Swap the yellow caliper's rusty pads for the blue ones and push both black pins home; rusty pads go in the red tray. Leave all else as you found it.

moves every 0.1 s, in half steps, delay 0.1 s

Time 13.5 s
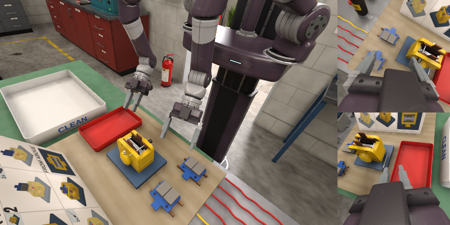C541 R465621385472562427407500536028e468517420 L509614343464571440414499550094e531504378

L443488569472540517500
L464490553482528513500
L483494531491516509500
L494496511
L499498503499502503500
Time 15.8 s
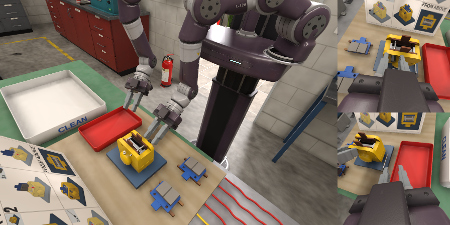C541 R465621385472562427407500536028e468517420 L490622346444557440427500568030e527520382

hold
hold
L502500499500500500470
hold
hold
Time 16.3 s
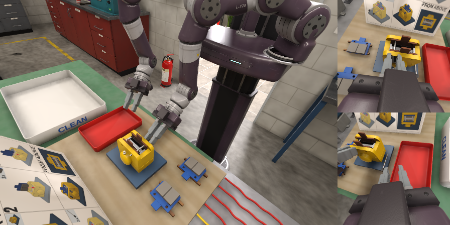C541 R465621385472562427407500536028e468517420 L490622345444558440427500568012e527520381

hold
hold
hold
L510496509
L520496520
L536498537
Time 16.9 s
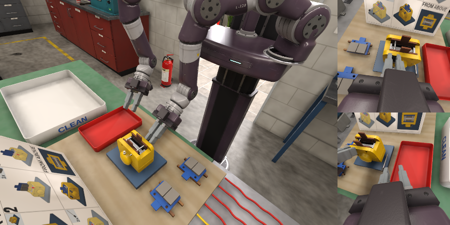C541 R465621385472562427407500536028e468517420 L491622346444558440427500568012e527520382

L550498552
L557496560
L561500558
L561504539
L558512513
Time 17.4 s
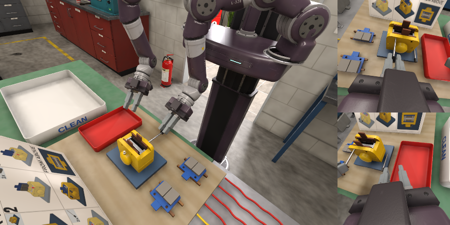C541 R465621385472562427407500536028e468517420 L503622359444558440427500568012e528520395

L544530476502500499500
L524546446504500498500
L499554433505500496500
L475554434
L466546447504500498500
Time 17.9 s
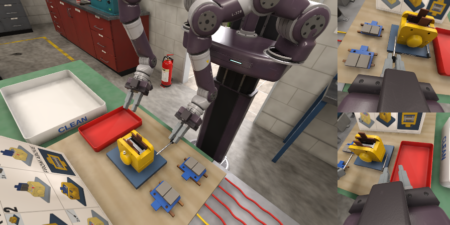C541 R465621385472562427407500536028e468517420 L511631351445560441427500568012e529530385

L468534462504500498500
L480520480
L492510492
L499504498
hold
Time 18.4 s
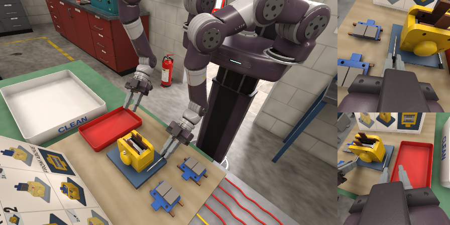C541 R465621385472562427407500536028e468517420 L504640342446561442427500568012e529536375

hold
L503498501500500500516
hold
hold
hold
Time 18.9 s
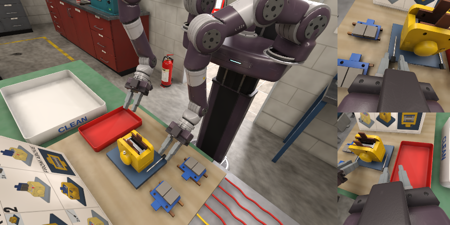C541 R465621385472562427407500536028e468517420 L504640342446561442427500568028e529536375

R504496498500500500516 L503496501
R510494489500504500500 L505490502
R519490474502510499500 L510480507
R537480451504516498500 L519464509
R550472430505522498500 L532448508500500500540
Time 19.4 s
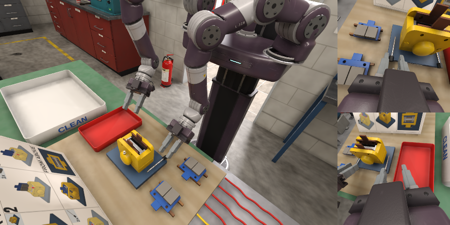C541 R467619381468563429409500541044e471516415 L505637344446562443427500568028e529534376

R556470420507528497500 L548446500500500500540
R560470419507530497500 L562452492500500500540
R559468421505528498500e583472455 L575474486502500499528e511486456
R555470427505526498500 L582498483505500496500
R542476442506522499500 L584514482505500496500
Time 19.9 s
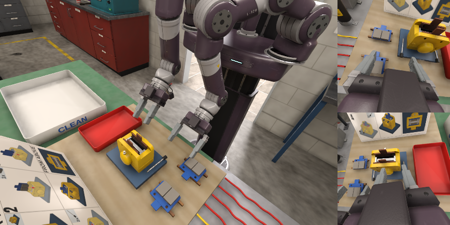C541 R481612359455567441421501561044e503505390 L521627342447563444427500569094e531525371

R530486465505514498500 L581518481505500496500
R513492485 L562514488
L539508494503500497500
L519502498
hold
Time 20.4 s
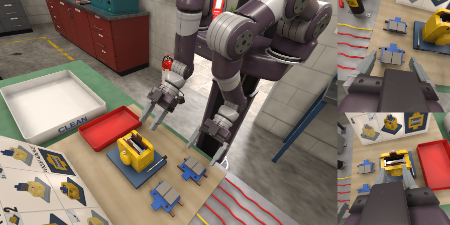C541 R486609352451570448427500568044e517499385 L537631338449567446428500569094e540531354

hold
R501498502
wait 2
L499498503
hold
L499498503
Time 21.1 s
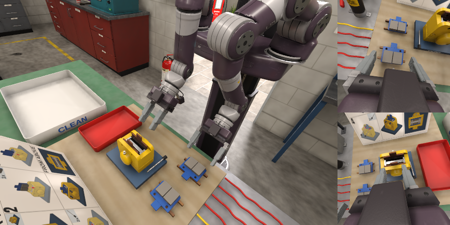C541 R486609352451570448427500568044e517499385 L537631338449567446427500569094e539531355

hold
hold
hold
R492510492
R484522483
R476532476
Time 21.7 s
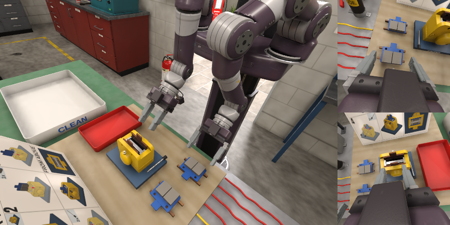C541 R486610351451570448427500568044e516500385 L537631338449567446427500569094e539531355

R473534473498502501500
R480526480
R491514489
R498504496
hold
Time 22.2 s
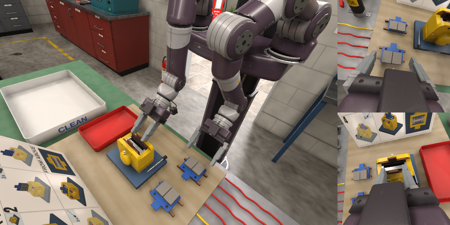C541 R480618346450569448428500569044e512508383 L537631338449567446427500569094e539531355

R501498502
R501498502500500500460
R501498502500500500460
R501498502500500500460
R501498502500500500490
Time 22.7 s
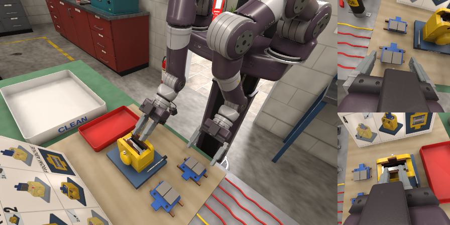C541 R480618346450569448428500569026e512509383 L537631338449567446427500569094e539531355

R501498502500500500490
R501498502500500500490
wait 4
R501488502
R501472502
R501442502
R501416502497502499500
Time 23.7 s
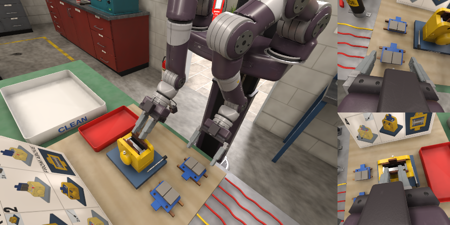C541 R480612346451570448428500569026e513502385 L537631338449567446427500569094e539531355

R494410507492510492500
R486420513486522484500
R471446524475544468500
R456470533463564455500
R447488539458572449500
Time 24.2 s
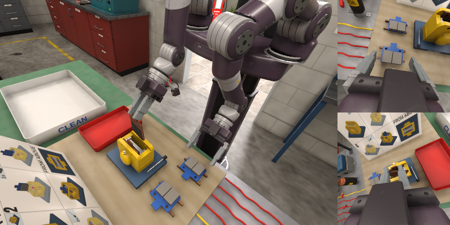C541 R475596349451571449448523582026e511487392 L537631338449567446428500569094e539531355

R444498542457574447500
R442510546458576449500
R439522549458578451500
R437526550457578451500
R437530550457580451500
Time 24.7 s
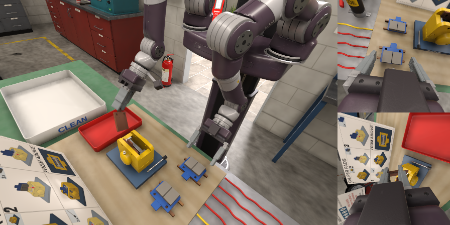C541 R457600363452575454537565566026e495488402 L537631338449567446428500569094e539531355

R444538547458580451500
R454550540457580451500
R462558532457580453500
R466564528458580455500
R468568527458582455500
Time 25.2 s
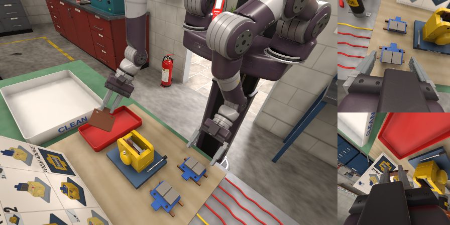C541 R445613372453578458586551499026e485497406 L537631338449567446428500569094e539531355

R472566526459578457500
R478552521467564464500
R485536515476546476500
R492516508486526489500
hold
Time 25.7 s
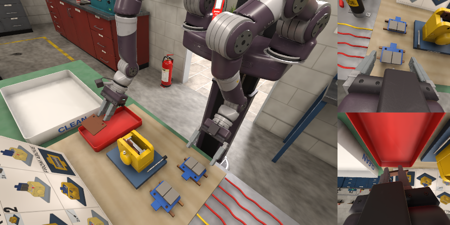C541 R438628378455581461578514439026e476512408 L536631338449567446427500569094e539531355

hold
Re489498494
hold
R503504501
R503516503
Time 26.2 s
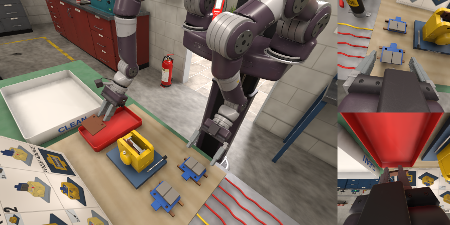C541 R438628378455580461577513437026e475512408 L537631338449567446427500569094e539531355

R506532504498498501500
R507546506
R506550508
R505540506
R503526503
